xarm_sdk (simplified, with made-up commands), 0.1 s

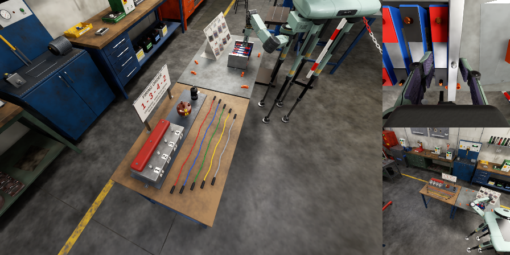R 547 -62 111, 1 0 -100, -34 -94 -1, 49. Base. Camera 938 1494 947, 8 -57 -82, -100 -5 -7
arm.set_servo_cartesian([546.8, -62.1, 110.6, -179.7, -0.2, -20.1])
arm.set_gripper_position(345)
base.move(0.0, 0.0, 0.0)

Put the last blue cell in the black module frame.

arm.set_servo_cartesian([546.3, -61.8, 120.5, -179.8, -0.2, -20.1])
base.move(-0.1, -0.1, 0.0)
